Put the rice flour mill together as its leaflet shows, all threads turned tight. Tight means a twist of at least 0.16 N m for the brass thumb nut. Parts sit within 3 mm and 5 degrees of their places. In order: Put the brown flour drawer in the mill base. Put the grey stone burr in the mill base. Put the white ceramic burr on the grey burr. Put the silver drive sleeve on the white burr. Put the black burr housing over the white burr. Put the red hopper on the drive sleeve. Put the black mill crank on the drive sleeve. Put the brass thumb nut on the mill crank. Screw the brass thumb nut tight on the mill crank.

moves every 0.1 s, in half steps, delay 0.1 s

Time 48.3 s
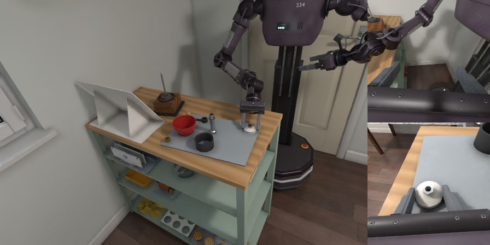C535 R551669457472558423406500534053e540634586 L627623510434535567571500570110e737600504

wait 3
R498500504
hold
hold
R498500504
hold
R498496504
R495480506500502500500
R489458509500506500500
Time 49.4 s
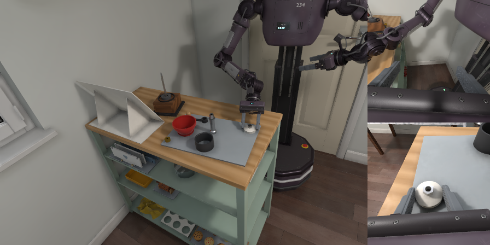C535 R550669457472558423406500534053e539634586 L627623510434535567571500570110e737600504

R467444520498516500500
R446440536498524500500
R430440548500526502500e480488520
R421440553500528502500
R419444557500528500500
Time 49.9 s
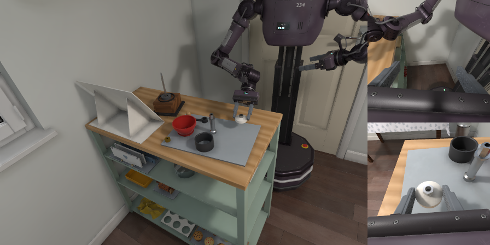C535 R539656464461557428412500548053e535631589 L627623510434535567571500570110e737600504

R419444557500528502500
R419444559500528502500
R419444559498528502500
R421448561498526502500
R418448563500526502500
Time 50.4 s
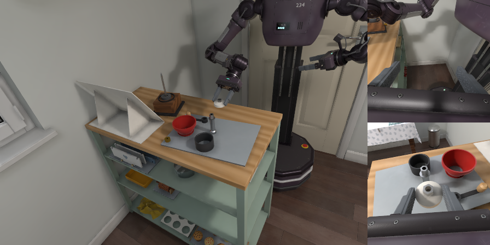C535 R517641479443557441428499569053e527625598 L627623510434535567571500570110e737600504

R420448563500524502500
R420448563500524502500
R422452564500522502500
R422452564498520502500
R422452564498520500500
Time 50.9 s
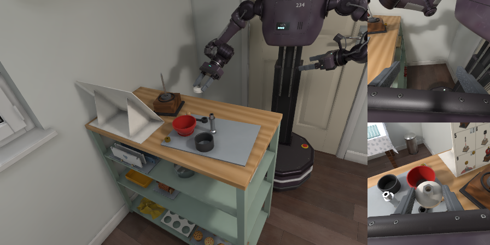C535 R495627496431556454444499583053e528624606 L627623510434535567571500570110e737600504

R420454565500518500500
R420456565500516500500
R420458565500516500500
R420460565500514500500
R422464566500512500500
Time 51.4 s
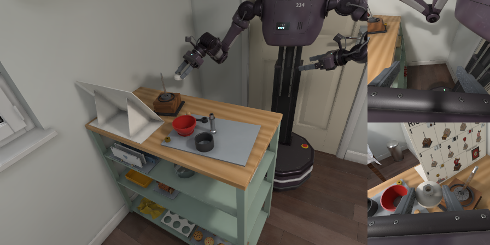C535 R473615513425556466458500591053e538632605 L626623510434536566571500570110e737600504

R424470564500510498500
R427476560500508498500
R442490550500506500500
R457502537500504500500e497498490
R477514522e497498508
